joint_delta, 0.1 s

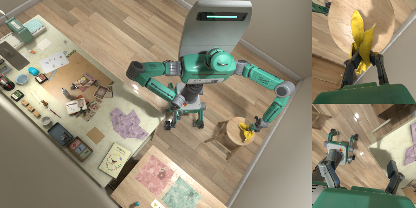R joints 151 52 47 125 -57 -80 56, 367 -299 906, 0 0 -100, 0 -100 0, 116. L joints 124 31 -1 103 -45 -23 14, 451 460 590, 0 0 -100, 1 100 0, 9. Torso joints 111. Base. Camera 854 -582 2294, -37 11 -92, 8 99 9

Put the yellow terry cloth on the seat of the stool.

L435487501482499553512496
